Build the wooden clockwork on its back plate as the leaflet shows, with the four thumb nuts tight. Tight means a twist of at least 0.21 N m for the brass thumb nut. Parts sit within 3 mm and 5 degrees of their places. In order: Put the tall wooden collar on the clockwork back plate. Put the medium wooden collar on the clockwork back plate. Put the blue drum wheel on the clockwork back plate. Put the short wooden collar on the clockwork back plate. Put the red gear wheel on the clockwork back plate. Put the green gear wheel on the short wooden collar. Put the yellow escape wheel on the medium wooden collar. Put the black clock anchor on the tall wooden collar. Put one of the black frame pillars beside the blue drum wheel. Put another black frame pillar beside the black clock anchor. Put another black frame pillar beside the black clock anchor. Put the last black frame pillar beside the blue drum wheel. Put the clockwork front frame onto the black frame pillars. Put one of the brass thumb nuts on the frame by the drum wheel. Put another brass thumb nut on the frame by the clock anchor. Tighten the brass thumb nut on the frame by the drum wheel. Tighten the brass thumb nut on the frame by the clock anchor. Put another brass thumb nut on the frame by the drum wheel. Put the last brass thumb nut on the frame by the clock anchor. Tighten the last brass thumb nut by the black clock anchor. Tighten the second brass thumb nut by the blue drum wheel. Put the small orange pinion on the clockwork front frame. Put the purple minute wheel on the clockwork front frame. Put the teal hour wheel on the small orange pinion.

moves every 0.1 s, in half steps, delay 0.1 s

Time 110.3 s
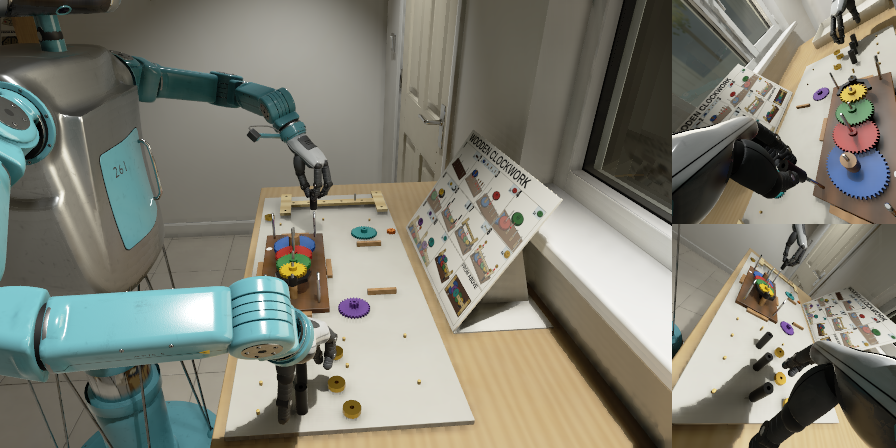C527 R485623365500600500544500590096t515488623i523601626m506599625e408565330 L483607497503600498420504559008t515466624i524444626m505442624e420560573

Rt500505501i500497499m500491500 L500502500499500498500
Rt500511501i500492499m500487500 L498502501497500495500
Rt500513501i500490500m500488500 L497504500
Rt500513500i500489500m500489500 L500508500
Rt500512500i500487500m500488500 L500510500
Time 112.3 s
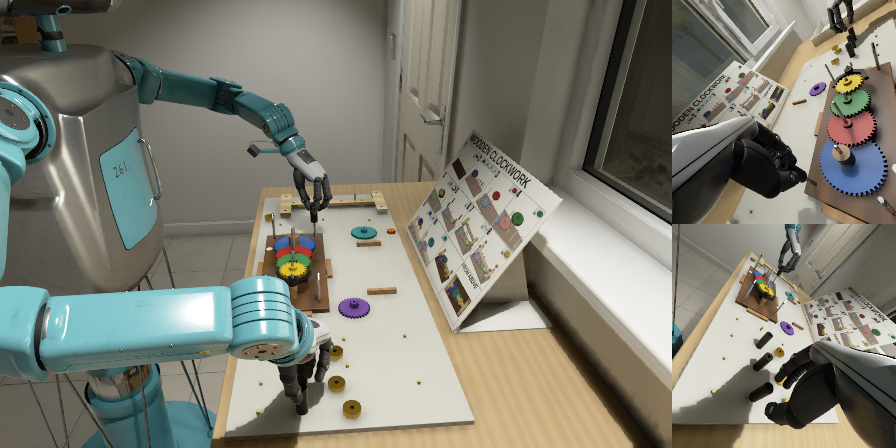C527 R485623365500600500544500590031t515524624i524569625m506570625e408565330 L482616497505600496420506559008t515466624i524444626m505442624e418565573

R498500501 L500510500
R496502505 L500512500
R493504507 L500512500
R492504506 L500512500
R493504505 L500512500
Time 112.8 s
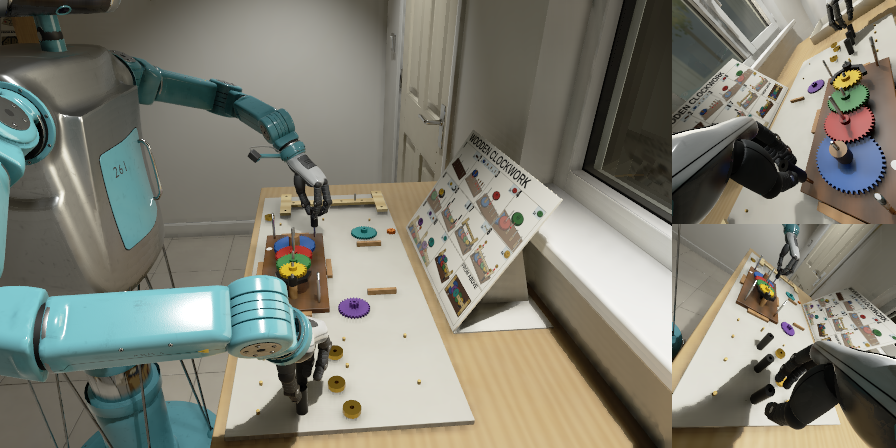C527 R484624366500600500544500590031t515524624i524569625m506570625e407565329 L482620497505600496420506559008t514465624i524444625m507441624e418567572

R493506505 L500512500
R495510503 L500510500
R498512501498502501500 L500510500
R500512500 L500512500
R500510500500500500500 L500512500
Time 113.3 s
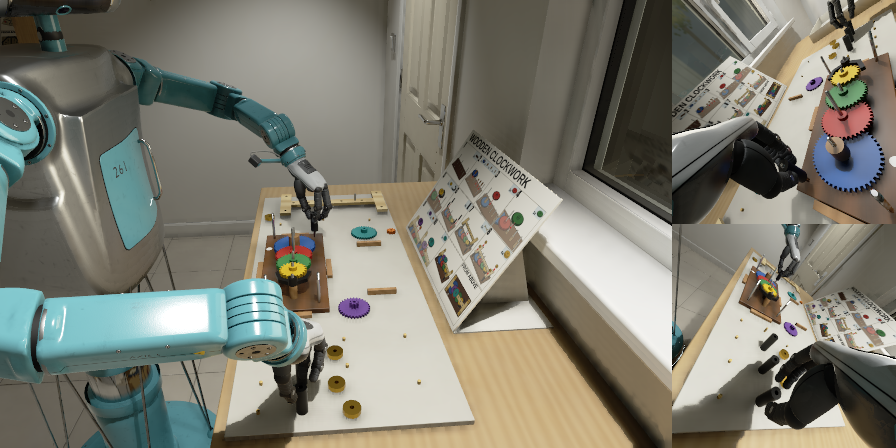C527 R483626367500600500544500590031t515524624i524569625m506570625e407566329 L483623497505600496420506559008t514465624i524444625m507441624e418568572

R500510500 L499512498
R500510500 L499512498
R500510500 L500512500
R500510500 L500512500t506483494m499508497
R500508500 L500510500
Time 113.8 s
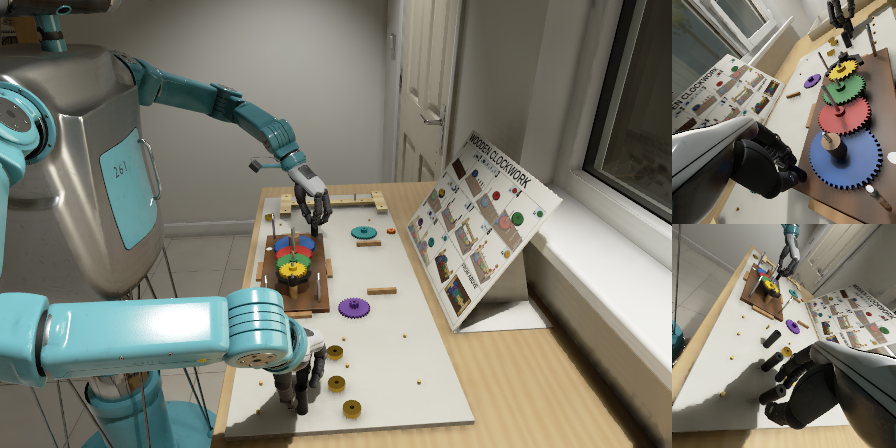C527 R483628367500600500544500590031t515524624i524569625m506570625e407567330 L482626497505600496420506559008t513465624i524444625m507441624e417569571

L500506500
L500504500
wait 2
Rt500504500i500495500m500496500 Lt502491498i499506498m500504499
Lt499500500i500500501m500501500
Ri500495500m500496500 Lt500501500i500499500m500499500
